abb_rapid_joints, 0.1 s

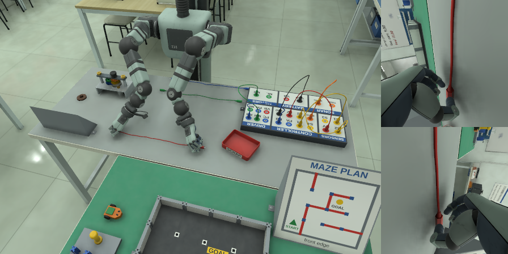R joints 103 -5 38 64 68 17 -34, 635 -194 9, 1 -70 -72, 100 2 -1, 14, tips 14 21 90, 14 58 91, 5 37 62, -8 34 55. L joints 110 -10 14 75 52 5 -18, 626 253 8, -3 70 -71, -100 -3 1, 14, tips 14 -21 90, 14 -59 92, 5 -37 62, -8 -34 55. Torso joints 647. Base. Camera 1325 474 925, -64 -24 -73, -30 95 -5
T_ROB_R: MoveAbsJ [102.7,-4.7,38.0,63.8,67.8,17.4,-34.0], vmax, fine, tool0;
T_ROB_R: g_MoveTo 13.6;
T_ROB_R: Set_thumb [14.0,21.0,90.2];
T_ROB_R: Set_index [14.2,57.9,91.2];
T_ROB_R: Set_middle [4.7,36.5,62.3];
T_ROB_R: Set_ring [-8.4,33.9,55.2];
T_ROB_L: MoveAbsJ [110.3,-9.6,14.0,75.1,52.2,5.4,-18.1], vmax, fine, tool0;
T_ROB_L: g_MoveTo 14.2;
T_ROB_L: Set_thumb [14.4,-20.8,90.4];
T_ROB_L: Set_index [14.0,-58.6,91.6];
T_ROB_L: Set_middle [5.4,-36.6,62.5];
T_ROB_L: Set_ring [-8.4,-34.0,55.2];
Set_torso [646.8];
Set_base [0.0,0.0,0.0];

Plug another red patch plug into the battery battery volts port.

T_ROB_R: MoveAbsJ [101.5,-5.1,37.5,62.8,67.2,17.8,-33.9], vmax, fine, tool0;
T_ROB_R: g_MoveTo 14.3;
T_ROB_R: Set_thumb [14.7,20.7,90.3];
T_ROB_R: Set_index [14.1,57.5,90.9];
T_ROB_R: Set_middle [4.7,36.6,62.5];
T_ROB_R: Set_ring [-8.3,33.9,55.3];
T_ROB_L: MoveAbsJ [109.0,-9.8,13.7,74.6,52.1,6.3,-17.5], vmax, fine, tool0;
T_ROB_L: g_MoveTo 14.8;
T_ROB_L: Set_thumb [14.4,-20.7,90.4];
T_ROB_L: Set_index [13.9,-58.7,91.6];
T_ROB_L: Set_middle [5.4,-36.6,62.6];
T_ROB_L: Set_ring [-8.4,-34.0,55.3];
Set_base [-0.1,0.1,0.0];
